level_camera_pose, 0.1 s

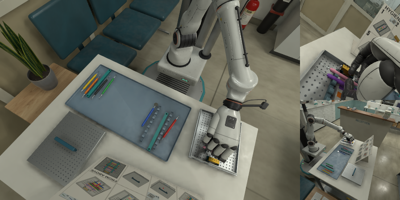R 298 655 116, -11 95 -31, -34 -33 -88, 2, tips 25 50 153, 26 85 157, 9 62 105, -14 57 94, -30 56 84. Base. Camera 682, 4 88 47, 100 -4 0
R574664279489595469466467412002t500500500i500500500m500500500r500500500l500500500 B500500500

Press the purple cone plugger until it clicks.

R575667279489594469467467412003t500499501r500500499l501500500
